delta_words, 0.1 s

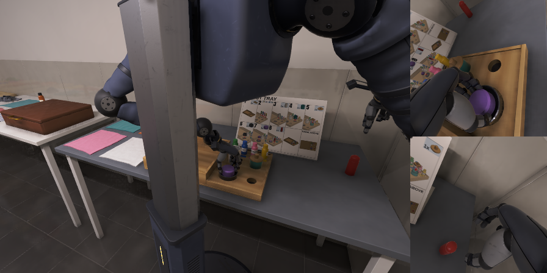R 631 309 707, 0 100 0, 63 0 77, 60, tips 15 9 125, 24 84 126, 7 84 126, -10 40 66, -21 39 60. L 89 474 669, -1 100 2, -97 0 -24, 47, tips 16 -16 124, 21 -77 125, 4 -78 125, -12 -71 122, -28 -73 109. Base. Camera 534, -1 43 90, 100 2 0

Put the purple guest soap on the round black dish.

R right 0 open 1t500500500i500500500m500500500r500500500l500500500 L right 1 close 15t500492499i499505499m500503499r500500500l500500500 B500500500
